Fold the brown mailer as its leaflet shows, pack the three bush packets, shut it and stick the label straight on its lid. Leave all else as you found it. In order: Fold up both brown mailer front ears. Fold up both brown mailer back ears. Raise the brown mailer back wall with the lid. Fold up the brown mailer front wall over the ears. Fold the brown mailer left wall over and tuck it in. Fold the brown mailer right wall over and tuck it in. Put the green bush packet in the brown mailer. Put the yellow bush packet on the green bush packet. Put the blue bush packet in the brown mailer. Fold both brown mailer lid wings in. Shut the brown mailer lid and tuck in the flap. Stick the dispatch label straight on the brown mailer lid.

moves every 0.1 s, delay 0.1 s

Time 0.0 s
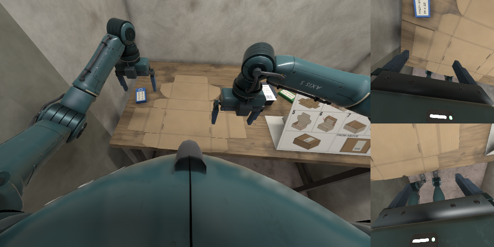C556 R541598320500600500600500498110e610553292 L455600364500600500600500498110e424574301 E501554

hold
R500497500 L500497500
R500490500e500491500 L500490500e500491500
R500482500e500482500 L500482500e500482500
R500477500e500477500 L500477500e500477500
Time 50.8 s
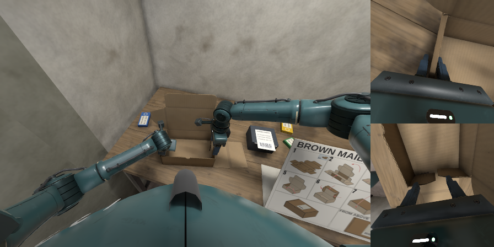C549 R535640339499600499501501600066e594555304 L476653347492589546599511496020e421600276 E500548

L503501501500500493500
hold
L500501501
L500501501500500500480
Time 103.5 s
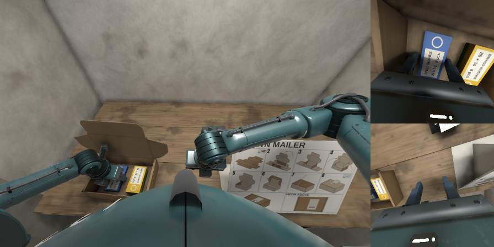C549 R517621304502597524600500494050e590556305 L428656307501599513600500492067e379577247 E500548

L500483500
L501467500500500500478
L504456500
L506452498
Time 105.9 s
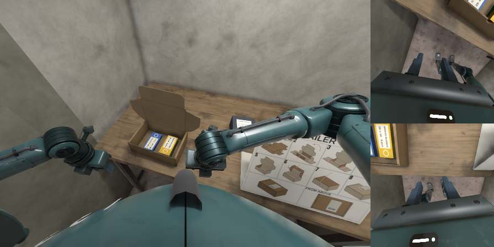C549 R517621304502597524600500494050e590556305 L428627305501599514600500492045e373562246 E500548

hold
R500499502500499500485 L500499503500502500490
R500492511499492500500 L501491517500511500500
R500485521499484499500 L503483532500521500500
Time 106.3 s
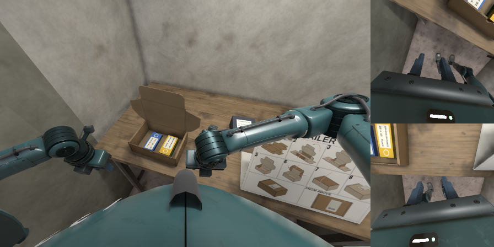C549 R517621305501597524600500497042e590556305 L428626306501599513599500489035e373563247 E500548

R500483526499481499500 L504480540499526501500
R500483526498481499500 L504479540499527501500
R501483526498481499500 L504478539499527500500
R501482526499480499500 L505478539500527500500
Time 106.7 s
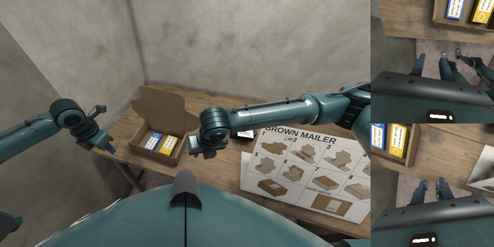C549 R517613316497598521597498524035e593549305 L429617322505599511588501452035e378568257 E500548

R501483526498480499500 L505480539500527500500
R500484527498480499500 L505481540500527501500
R500485528499480499500e500486501 L505481540500527501500
R500486527499481499500 L506482540500527500500
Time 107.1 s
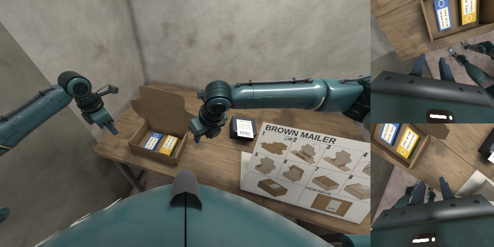C549 R517606328493598517586498551035e595543305 L432608340509599507562500421035e385569272 E500548

R500487528498481499500 L506483540500527500500
R499489528498480499500 L507485541500527501500
R499491529499480499500 L507487542501527501500
R499493529499480499500 L507490542501527500500
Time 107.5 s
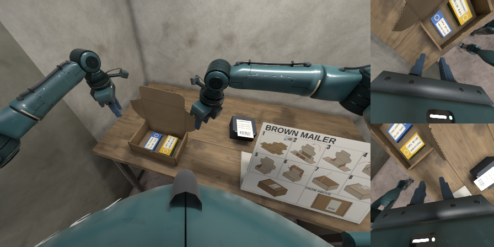C549 R517601340490599511567498574035e593540306 L434601357511599502526500403035e396565287 E500548

R498497528499481499500 L506493542500527500500
R498502526499481499500 L506498542500527501500
R498509521498481498500 L506507535501526501500
R498514516499482498500 L505517527501524501500
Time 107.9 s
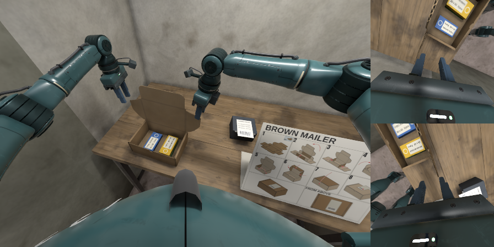C549 R516600351489599506544500590035e587540308 L437599375511599497486499401035e413556302 E500548

R497522510499488499500 L502526516501516501500
R497530505 L502532506501507500500
R498529501e494512501 L502531500
R498522500501500500465e497508500 L502523499502500501465
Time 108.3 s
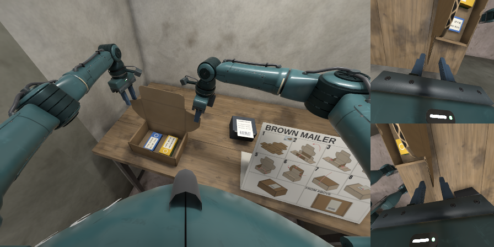C549 R515611355490600502530501595035e581546310 L438610380510599495466499406035e427553308 E500548

R499512500e499503500 L501513500
Re500501500
hold
hold
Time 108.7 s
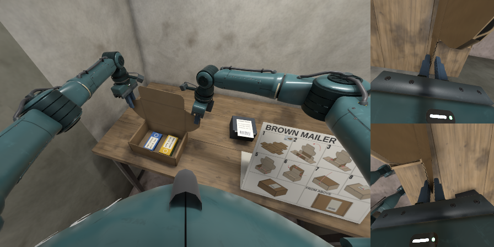C549 R514615355490599503530500595006e580547310 L439614380509600497466500406008e427557307 E500548

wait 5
R500499500
hold
hold
R498499498500507500500 L499500497500493499500
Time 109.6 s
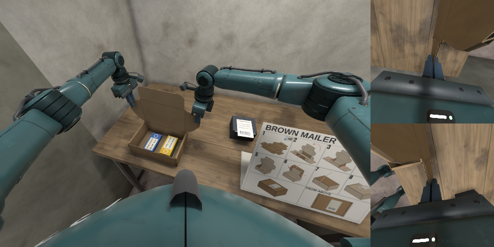C549 R514615355490599503530500595002e580547310 L439614380509600497467500406002e427557307 E500548

R496499495500514500500 L498500495500486499500
R494499494500517500500 L498500493500483499500
R494499493499517501500 L499500492499482499500
R494499493499518501500 L500500492499481500500
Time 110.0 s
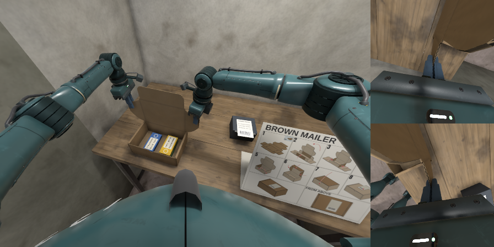C549 R513615353492599506549499587002e580547310 L438614378510600499486501401002e422560305 E500548

R494499493499518501500 L501500492500481500500e485506492
R493499494500518500500 L501500492500482499500e485505492
R493499494500519500500 L501500492500482499500
R493499494499519501500 L502500492500482499500
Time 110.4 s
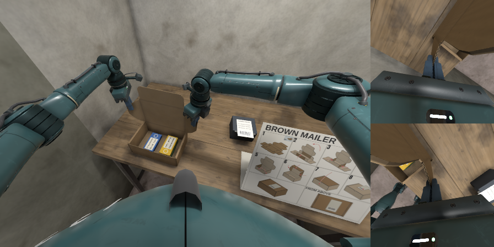C549 R511615350493599508570499571002e580547310 L438614375510599502514500401002e415563301 E500548

R493499495499518501500 L503500492500482500500
R492499495499518500500 L503500492500482499500
R492499496499518500500e492498502 L503500492500482499500
R492499496499518500500e492497502 L504500493500482499500
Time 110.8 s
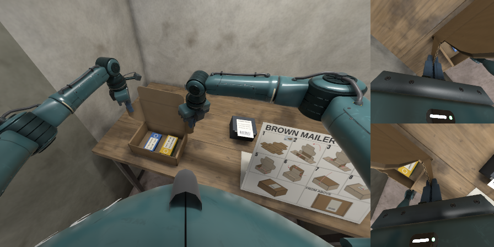C549 R508615348495599510587499549002e578548310 L439614372509599504540500408002e411566298 E500548

R492499496499519501500e492499502 L505500493500482500500
R492500497499519501500e492499502 L505500493500482500500
R491499498499518500500e489502502 L505500493500482499500
R491499499499518500500e491502501 L505500494500482499500
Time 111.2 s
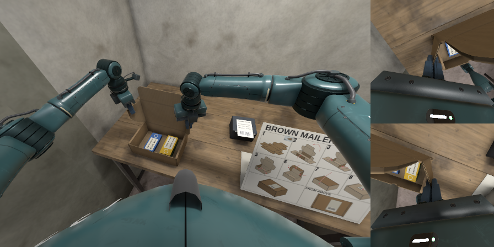C549 R505615347498599511597499523002e575547311 L441614369507600506564500423002e409568296 E500548

R492500498499518500500e489500502 L506500494501482499500
R492500499500518500500 L507500494502482499500
R491500498501518500500 L507501494502482499500
R491500499501518500500 L507501494503482498500
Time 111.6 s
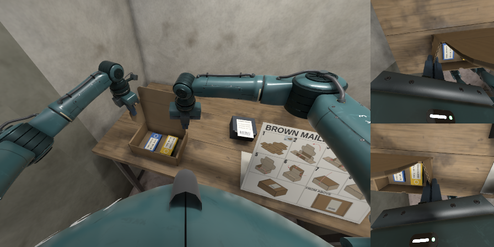C549 R501615347501599512600499496002e570547312 L443614366506599509582500443002e408570294 E500548

R491501499501518500500 L506501494503482498500
R491501500501518500500 L507501495503482498500
R492501499502517500500 L506502495504483498500
R494504494507510498500 L502505493509490496500
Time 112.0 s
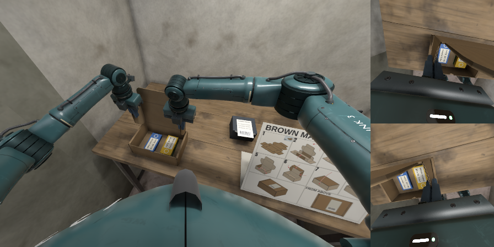C549 R497616346505599515595500469002e565548312 L446615364504599514595500468002e407574291 E500548

R495508489513503496500 L497508490514498495500
R495510486515500495500 L495511488517501494500
R495511487515500494500e488499500 L495512489517500494500
R496512488515500494500e484500500 L496512489517500494500
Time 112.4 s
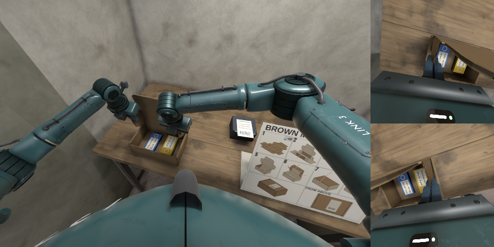C549 R495619342512593535593501464002e562549312 L445619359511593534596499472002e399579281 E500548

R496512489515500494500 L496513490517500494500
R497513489515500494500 L496514490517500494500
R497513490514500494500 L496514491517500494500
R498515491514500494500 L497515492516500494500e487503468
